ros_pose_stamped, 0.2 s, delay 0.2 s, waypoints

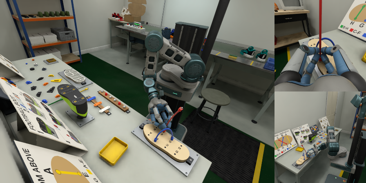R 479 161 77, 60 74 -31, 42 -62 -67, 11, tips 0 -15 157, 15 0 157, 0 15 157, -15 0 157. Base. Camera 982 288 609, -70 -43 -57, -56 82 7
pose: {position: {x: 0.4785, y: 0.1609, z: 0.0769}, orientation: {x: -0.807, y: -0.044, z: -0.395, w: 0.436}}
gripper: {position: 0.0107}
thumb: {thumb_x: 0.0000, thumb_y: -0.0148, thumb_z: 0.1572}
index: {index_x: 0.0146, index_y: 0.0000, index_z: 0.1572}
middle: {middle_x: 0.0000, middle_y: 0.0150, middle_z: 0.1571}
ring: {ring_x: -0.0149, ring_y: 0.0000, ring_z: 0.1571}
base: {forward: 0.0000, left: 0.0000, turn_left: 0.000}

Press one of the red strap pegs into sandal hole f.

pose: {position: {x: 0.4782, y: 0.1604, z: 0.0704}, orientation: {x: -0.807, y: -0.044, z: -0.395, w: 0.436}}
gripper: {position: 0.0000}
thumb: {thumb_x: 0.0000, thumb_y: -0.0115, thumb_z: 0.1558}
index: {index_x: 0.0094, index_y: 0.0000, index_z: 0.1549}
middle: {middle_x: 0.0000, middle_y: 0.0107, middle_z: 0.1548}
ring: {ring_x: -0.0097, ring_y: 0.0000, ring_z: 0.1548}
base: {forward: -0.0004, left: 0.0000, turn_left: 0.000}
